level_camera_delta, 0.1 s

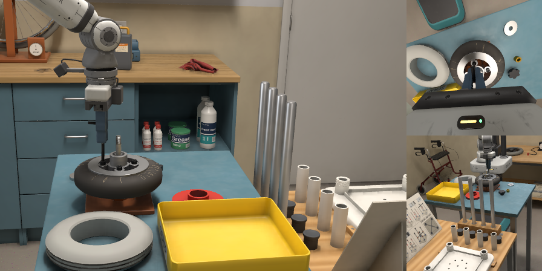R -209 374 1148, 0 100 0, 2 0 100, 5. Base. Camera 534, 1 30 95, 100 -4 0

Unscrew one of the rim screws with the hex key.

R500499500500440500495
